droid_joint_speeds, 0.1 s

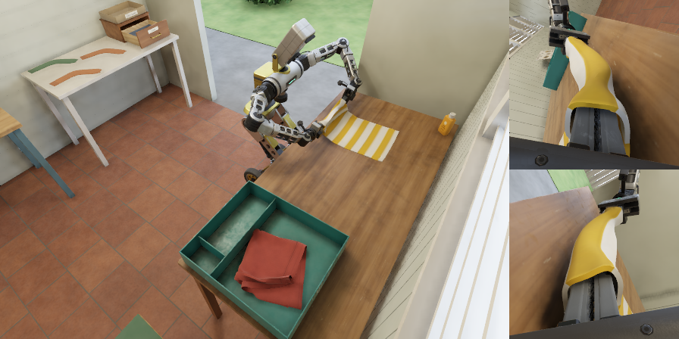R joints 112 62 -136 109 13 48 166, 400 -118 79, 0 98 -19, 22 19 96, 3. L joints 114 62 -137 109 13 48 166, 398 121 80, 0 -98 -19, -22 19 -96, 3. Torso joints 234. Base. Camera 944 -1368 1180, -44 51 -74, 79 61 -5

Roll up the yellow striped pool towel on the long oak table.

[0.08, 0.02, -0.07, 0.08, -0.13, -0.07, 0.03, 0.99, 0.06, 0.01, -0.06, 0.07, -0.13, -0.11, 0.03, 1.00, 0.000, 0.000, 0.000, 0.00]
